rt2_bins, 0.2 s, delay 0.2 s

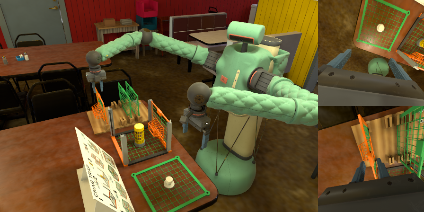R 954 -357 235, 0 0 -100, -99 14 0, 34. L 799 375 287, 0 0 -100, 0 -100 0, 110. Camera 1337 916 903, -47 -71 -53, -84 55 0

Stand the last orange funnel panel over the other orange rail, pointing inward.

0 129 128 124 129 130 128 177 128 128 128 128 128 128 0
